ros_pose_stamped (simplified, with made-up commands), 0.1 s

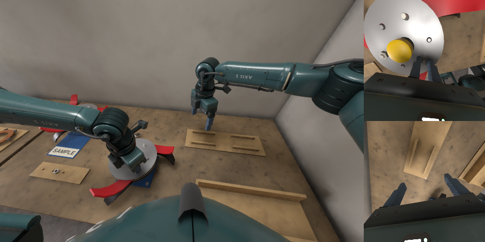R 511 -51 166, 0 1 -100, -87 -49 0, 98. L 308 177 116, 1 1 -100, -59 -81 -1, 18. Base. Camera 112 5 527, 73 4 -69, 6 -100 0
right_pose: {position: {x: 0.5109, y: -0.0508, z: 0.1656}, orientation: {x: -0.863, y: 0.505, z: 0.001, w: 0.002}}
right_gripper: {position: 0.0981}
left_pose: {position: {x: 0.3084, y: 0.1768, z: 0.1161}, orientation: {x: -0.951, y: 0.309, z: -0.005, w: 0.006}}
left_gripper: {position: 0.0178}
base: {forward: 0.0000, left: 0.0000, turn_left: 0.000}

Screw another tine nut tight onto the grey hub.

right_pose: {position: {x: 0.5107, y: -0.0507, z: 0.1659}, orientation: {x: -0.863, y: 0.505, z: 0.001, w: 0.002}}
left_pose: {position: {x: 0.3079, y: 0.1768, z: 0.1162}, orientation: {x: -0.949, y: 0.315, z: -0.004, w: 0.007}}
left_gripper: {position: 0.0261}
